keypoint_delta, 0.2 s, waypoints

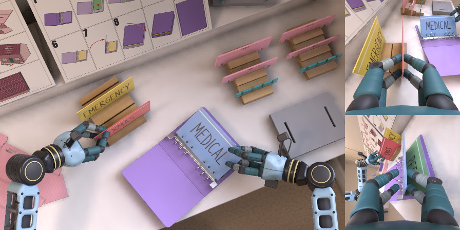R 167 1260 233, -91 29 30, 39 86 32, 13, tips 19 -14 131, 19 15 131, -19 15 131, -19 -15 131. L -176 1226 279, 66 58 48, 58 2 -82, 0, tips 19 7 131, 19 -6 131, -19 -7 131, -19 6 131. Base. Camera 1310, 1 96 26, 100 -1 0

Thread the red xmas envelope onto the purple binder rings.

R501500500501504500497496498t500500500i500500501m500500500 L500499500t500477485i500534475m500534475r500468476 B500500500
